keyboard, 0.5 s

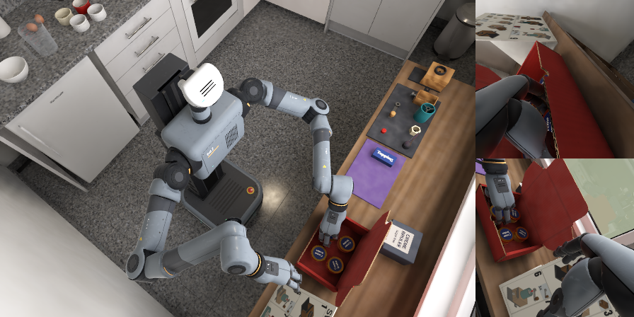R 53 925 54, -1 98 -21, 100 -1 -9, 96, tips 17 -13 122, 29 106 123, 6 107 125, -18 107 121. L 280 1145 217, 26 94 -21, 50 6 87, 54, tips 17 -10 124, 27 -80 125, 6 -81 125, -13 -42 57. Base. Camera 1175, -6 90 43, 100 6 0

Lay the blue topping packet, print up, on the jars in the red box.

L> z15 thumb 0 6 0 index 1 -9 0 middle 0 -8 0 ring 0 1 7
